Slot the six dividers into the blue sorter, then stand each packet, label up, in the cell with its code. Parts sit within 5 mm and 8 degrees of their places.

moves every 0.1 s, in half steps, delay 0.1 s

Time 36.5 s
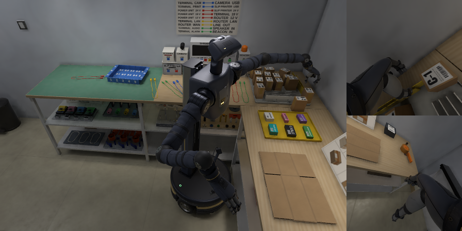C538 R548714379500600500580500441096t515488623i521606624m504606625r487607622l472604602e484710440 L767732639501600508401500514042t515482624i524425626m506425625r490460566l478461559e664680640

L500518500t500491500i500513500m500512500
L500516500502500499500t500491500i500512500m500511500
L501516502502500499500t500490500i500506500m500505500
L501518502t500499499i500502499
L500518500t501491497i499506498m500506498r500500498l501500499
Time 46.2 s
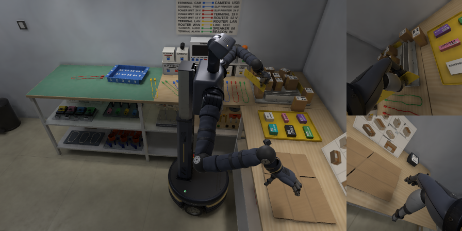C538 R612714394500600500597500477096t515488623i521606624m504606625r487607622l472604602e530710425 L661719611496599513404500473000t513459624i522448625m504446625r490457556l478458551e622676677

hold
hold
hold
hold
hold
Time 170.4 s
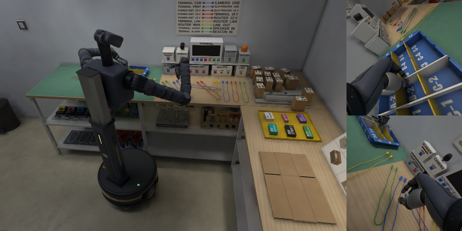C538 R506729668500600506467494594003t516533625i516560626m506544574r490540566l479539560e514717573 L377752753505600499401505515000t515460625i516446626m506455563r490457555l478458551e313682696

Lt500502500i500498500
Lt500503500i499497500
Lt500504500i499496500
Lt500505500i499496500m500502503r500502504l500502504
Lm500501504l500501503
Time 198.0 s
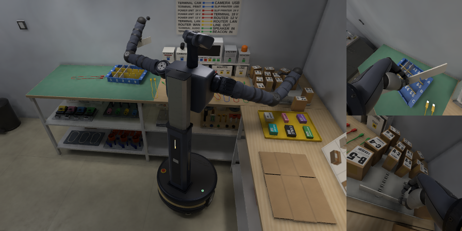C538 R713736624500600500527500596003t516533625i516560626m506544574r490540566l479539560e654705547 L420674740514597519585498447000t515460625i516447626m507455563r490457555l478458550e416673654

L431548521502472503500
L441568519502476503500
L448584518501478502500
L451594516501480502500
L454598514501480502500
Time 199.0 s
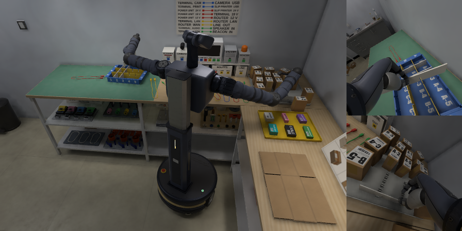C538 R713736624500600500527500596003t516533625i516560626m506544574r490540566l479539560e654705547 L393716749502597523598502482000t515460625i516447626m507455563r490457555l478458550e414677652

L492518502
L497504499
hold
hold
hold
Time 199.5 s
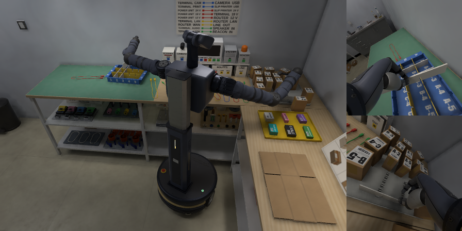C538 R713736624500600500527500596003t516533625i516560626m506544574r490540566l479539560e654705547 L392718749502597523599502484000t515460625i516447626m507455563r490457555l478458550e415677652

hold
L500500500
hold
R501498502
hold
R500500500
R499504498
R502516499
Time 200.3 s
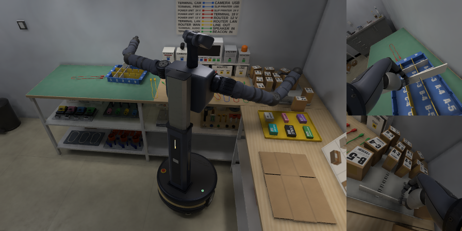C538 R713736625500600499527500596003t516533625i516560626m506544574r490540566l479539560e654705547 L392719749502597523599502484000t515460625i516447626m507455563r490457555l478458550e415677652

R502530499
R503552498
R503568498
R502566499
R502554499
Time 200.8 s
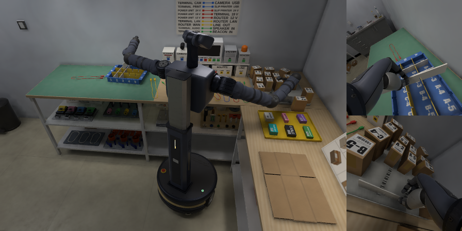C538 R714749624500600499527501596003t516533625i516560626m506544574r490540566l479539560e652710548 L392718749502597523599502484000t515460625i516447626m507455563r490457555l478458550e415677652

R500534500502500499500
R500518500
R500508500
hold
hold
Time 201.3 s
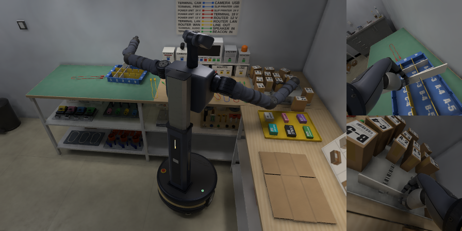C538 R714754624500600500527500596003t516533625i516560626m506544574r490540566l479539560e651712548 L392718749502597523599502484000t515460625i516447626m507455563r490457555l478458550e415677652

hold
Rt499506500i500494500
hold
Rt500506500i501493500
Rt500506499i501494499
Rt501504499
Rt501508497i501492497m500500498r500500498l500501498
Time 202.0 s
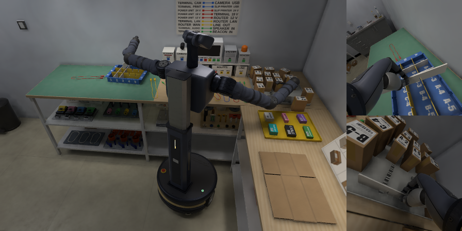C538 R714754624500600500527500596000t515539625i516554626m506544574r490540566l479539560e651712548 L392718749502597523599502484000t515460625i516447626m507455563r490457555l478458550e415677652

Rt501509496i501491496m500500497r500500497l501500497 L500506500
R500498500t501510497i502490497m500500497l501500497 L500520500
R500492500m500500497r500500497l501501497 L499540498t502489497
R500482500m500500497r500500497l501500497 L499560498
R500466500i501490496m500500497r500500497l500500498 L499562498
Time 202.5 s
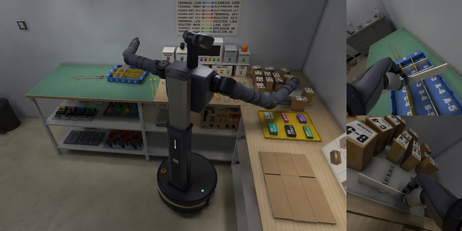C538 R714753624500600500527500596000t515540625i517553626m506544570r490540562l479540556e652712548 L392724749502597523599502484000t515460625i516447626m507455563r490457555l478458550e415677652

R500444500m500500497r500500497l500500498 L500548500
R500424500 L500530500
R499408498m500500497r500501497l500501498
R493408500
R483414499m500500497
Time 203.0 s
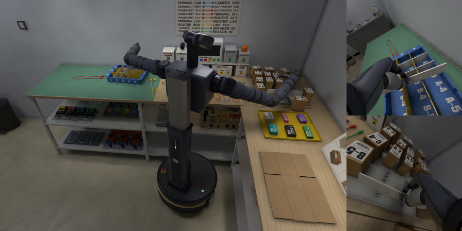C538 R714735624501600500527499596000t515540625i516553626m506544565r491540558l479540552e654705547 L392734749502597523599502484000t515459625i516446626m507455563r490457555l478458550e415678653

R461432498m500501498r499501499l500501499
R433452498
R413472499
R406482499r500502499e496506451
R417490499
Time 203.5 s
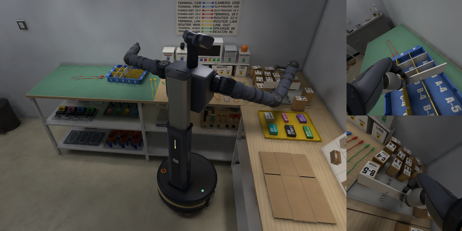C538 R698721624501600500527499596000t515540625i516553626m506545563r490541557l478541551e654705538 L392734749502597523599502484000t515459625i516446626m507455563r490457555l478458550e415678653

R439496500
R465498500
R486500499
hold
R500500500
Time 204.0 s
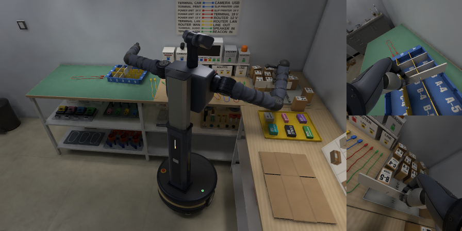C538 R687720624501600500527500596000t515540625i516553626m506545563r490543556l478541551e654705534 L392734749502597523599502484000t515459625i516446626m507455563r490457555l478458550e415678653

hold
hold
L499502498503500501500
L499504498
L498506497504498500500
L501508497506498499500
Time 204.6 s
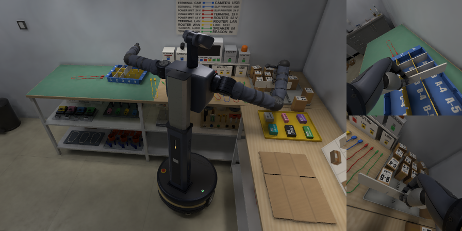C538 R687720624500600500527500596000t515540625i516553626m506545563r490543556l478541551e654705534 L392734749502597525599502484000t515459625i516446626m507455563r490457555l478458550e414678652

L500510496506498499500
L498510497506498499500
L499510498506498499500
L500514500
L500516500
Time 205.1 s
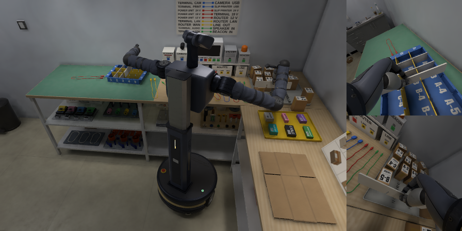C538 R687720624500600500527500596000t515540625i516553626m506545563r490543556l478541551e654705534 L392737749503595530599502486000t515459625i516446626m507455563r490457555l478458550e413678650

L499516498
L499516498
L500514500498500501500
L502514499
L502514499496500500500
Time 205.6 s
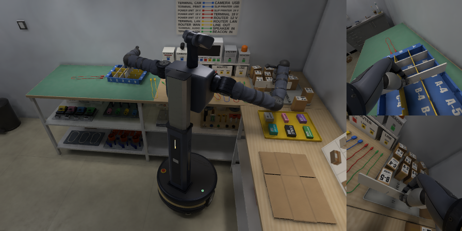C538 R687720624500600500527500596000t515540625i516553626m506545563r490543556l478541551e654705534 L392741749502596529599502486000t515459625i516446626m507455563r490457555l478458550e414678651

L500516500496500500500
L499516503496500500500
L499518503
L501516502497500502500
L500510500
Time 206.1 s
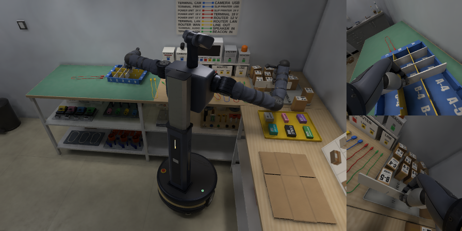C538 R687720624500600500527500596000t515540625i516553626m506545563r490543556l478541551e654705534 L392746749502596526599502486000t515459625i516446626m507455563r490457555l478458550e416679654

L500504500
L500502500
hold
hold
hold
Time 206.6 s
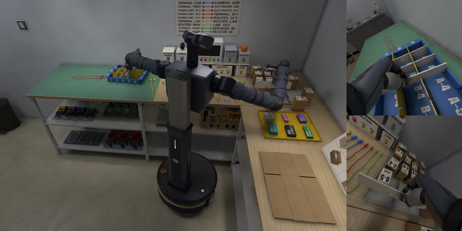C538 R687720624500600500527500596000t515540625i516553626m506545563r490543556l478541551e654705534 L392747749501597525599503486000t515459625i516446626m507455563r490457555l478458550e417679655

L500504500
L500508500
L500514500
L500518500t500490497
L500518500
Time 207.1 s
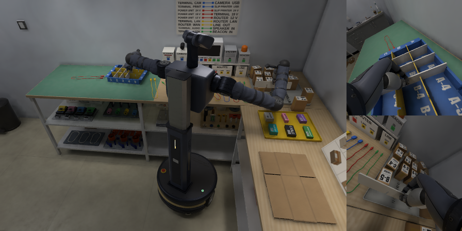C538 R687720624500600500527500596000t515540625i516553626m506545563r490543556l478541551e654705534 L392750749501597525599503486000t515459625i516446626m507455563r490457555l478458550e417679656

L500514500
L500510500
hold
hold
L500504500
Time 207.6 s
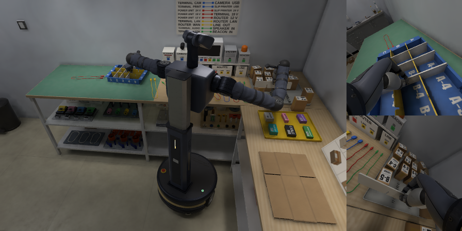C538 R687720624500600500527500596000t515540625i516553626m506545563r490543556l478541551e654705534 L392752749501597526599503486000t515459625i516446626m507455563r490457555l478458550e418679657

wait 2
Lt501492498i502509497
Lt500497499i500503499
Lt500501500i500499500
Lt500502500i500498500
Lt500503500i500497500
Lt500504500i499496500
Rt502510496i501491497 Lt500506499i499494499m500499503r500502504l500502504
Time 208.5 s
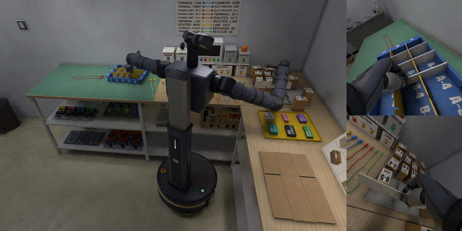C538 R687720624500600500527500596000t515540625i516553626m506545563r490543556l478541551e654705534 L392753749501597525599503486000t515462625i516444626m507455563r490457555l478458550e418679657

Li499496499m500501504r500501503l500501503
Lt500503499m500501508r500502507l501502505
Lt500501500m499500505r500501504l501501502
R499500498 L500498500m499499504l500500502
R490500495500504500500 L500490500i500501500m500500502r500500502l500500502
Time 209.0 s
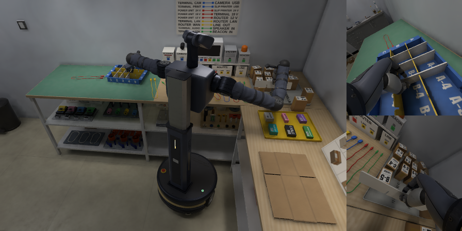C538 R687720624500600500527500596000t515541624i516554626m506545563r490543556l478541551e654705534 L392753749501597525599503486005t515467625i515439625m506456570r490460562l478460555e418679657

R478498487502510499500 L502480499t500499500m500500502r500500502
R458498477502520499500 L507466496m500500502r500500502
R441496468503528498500 L519454493m500500502r500500502l501500502
R430496463503532498500 L541452487r500500502
R429498461503534498500 L564456482
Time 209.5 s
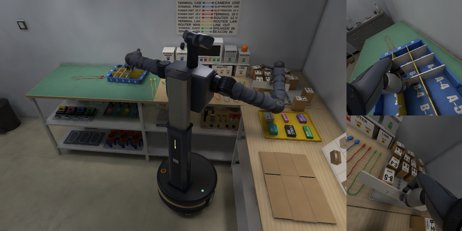C538 R677720619502600502542497591000t515541624i516554626m506545563r490543556l478541551e652703522 L395744748501597526599503486004t515467625i516440625m506456573r490460565l479460558e415678653

R432498462503534498500 L581464476
R437498466503530498500 L591470473l500501501
R451498474502524499500 L593476469499500498500
R466500483500516500500 L593480464
R484500493500508500500 L593484460
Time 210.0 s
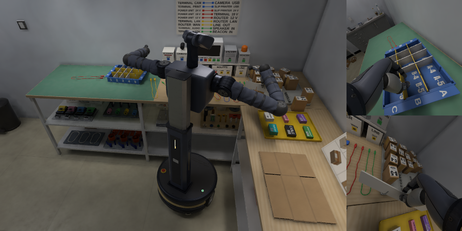C538 R661719610505600504564493576000t515541624i516554626m506545563r490543556l478541551e650698513 L417736741501597526599502486003t515467625i516440625m506456574r490460566l479461560e413678650

R496500498 L591488457
L590492452
L588492449
L586492445
L584492442
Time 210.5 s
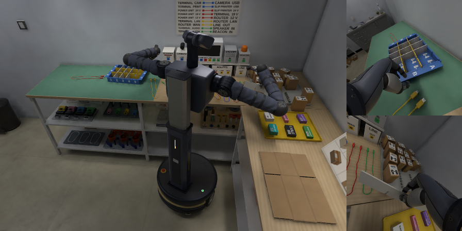C538 R660719610506600504566493575000t515541624i516554626m506545563r490543556l478541551e650698513 L441732729501597526599503486003t515467625i516440625m506456574r490460566l479461560e414678652

L582492438
L580492435
Rt501509498 L573494435
L565494437
Re500502500 L550496451e517492520
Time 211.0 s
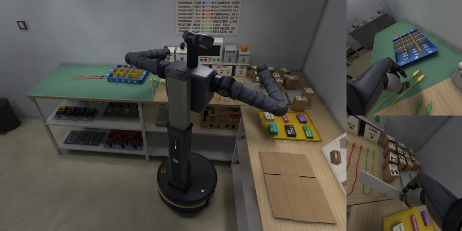C538 R660719610506600504566493575000t515540624i516554626m506545563r490543556l478541551e650698513 L461730712501597526599503486003t515467625i516440625m506456574r490460566l479461560e418677656

L533498466
L516498483
hold
hold
hold
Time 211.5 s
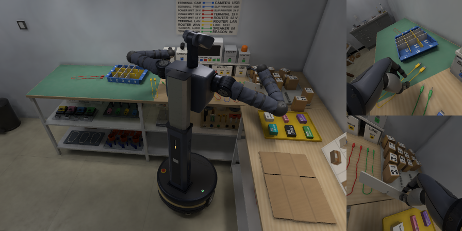C538 R660719610506600504566493575000t515541625i516554626m506545563r490543556l478541551e650699513 L467729706502597526599502486003t515467625i516440625m506456574r490460566l479461560e419676658

B500500501
B500500503
B500500508
L500500500 B500500514
B500500520
